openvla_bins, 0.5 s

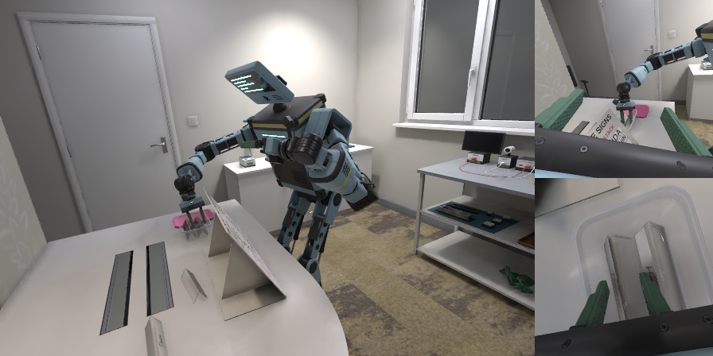R -326 218 1244, 36 93 -8, -89 32 -32, 44. L -34 -98 881, -71 -8 70, 69 13 71, 110. Base. Camera 580, -8 -95 -29

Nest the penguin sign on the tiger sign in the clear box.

120 79 116 129 130 128 104 128 128 128 128 128 128 255 128 128 128
